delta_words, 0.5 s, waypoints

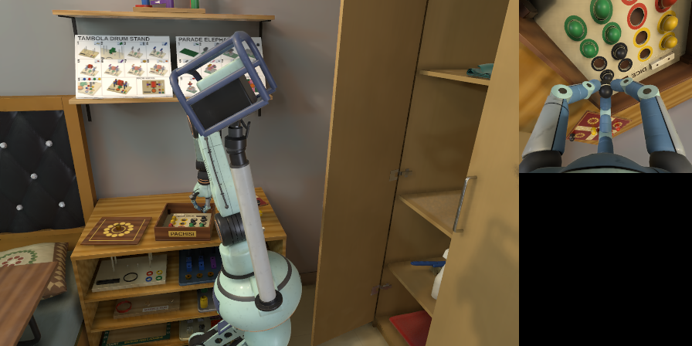R -254 765 1496, -11 98 19, -51 -22 83, 18, tips 0 -17 146, 15 9 146, -15 9 146. Base. Camera 858, 0 36 93, 100 -1 0

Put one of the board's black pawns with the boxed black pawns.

R left 2 down 46 near 7 tipaway 0 close 15t500504498i493496497m507496497 B500500500
